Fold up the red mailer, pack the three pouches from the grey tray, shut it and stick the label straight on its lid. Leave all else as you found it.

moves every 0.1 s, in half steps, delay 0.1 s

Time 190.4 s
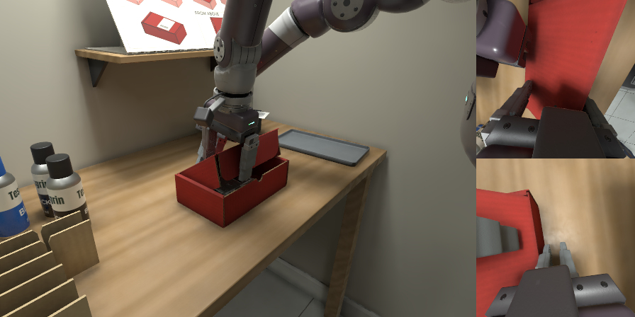C525 R482581411468590469424495565019e552494399 L497571389492599514576515436090e521454350

hold
hold
hold
L506500494500500500491
L512500489500502500490
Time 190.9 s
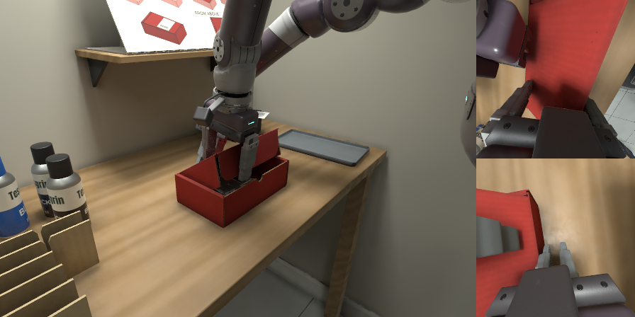C525 R482581411468590469424495565019e552494399 L497571389492599514576515436090e521454350

L513504485497502497500
L510506489494500494503
L509508490490500491500
L509510492489500488510
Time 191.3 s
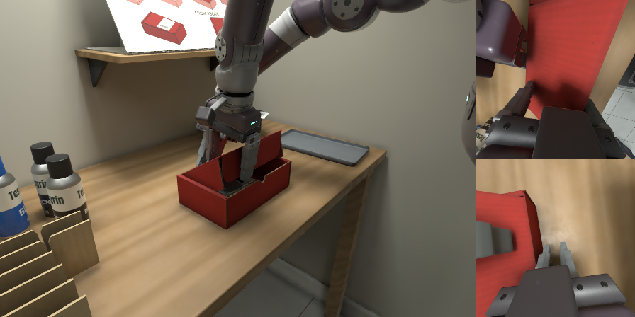C525 R482581411468590469424495565019e552494399 L498571388493599512576513436085e521453349

L507512492486500485500
R501496503 L506512494485500482500
R499480515 L506514494485500482500
R498460527 L504512495485500482500
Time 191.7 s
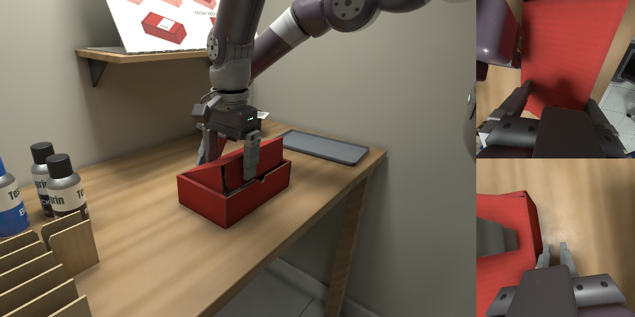C525 R482580411468590469424495565019e552494399 L499571387501600505576502435094e519456350

R510432533 L504514493488500486500
R526416530
R551424506
R575448478501500498496
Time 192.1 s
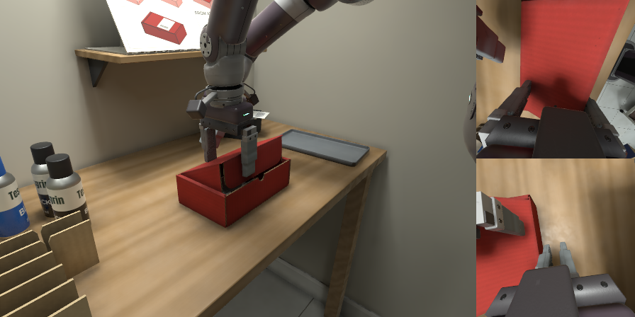C525 R485566417468590470424494565019e553482403 L498570388505600502576498435094e518457351

R592472459504500493500
R600486451509500486494
R598494446511500480500
R590496443511500478500
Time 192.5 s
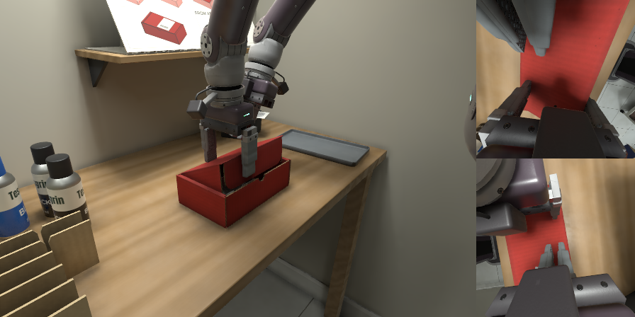C525 R505560409472593474424495565013e559459400 L498570388504600502576498435094e518457351

R569504445510500482500
R550520449507498485500
R536550461500498487500
R528574473
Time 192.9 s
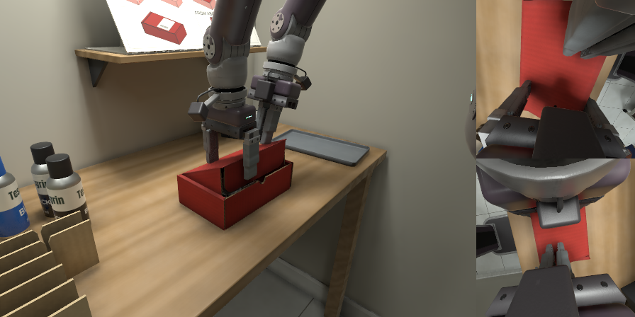C525 R515560401479596483424495565010e562449392 L499571387503600503574500433094e519457351

R499500504500500500500 L499500502498500499500
R494500504
L497494503
hold
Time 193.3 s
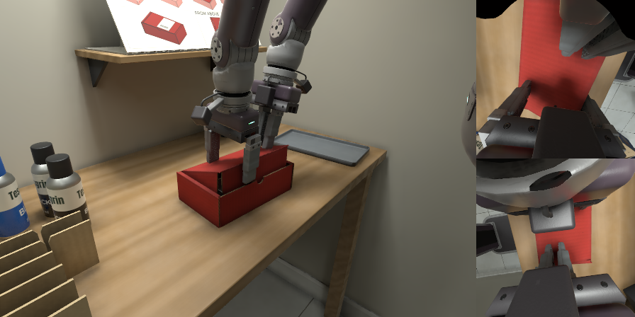C525 R514561402479596484424494565013e562450392 L498571387498600507573506432094e520455350

R505500497498500499497
R503500497
hold
hold
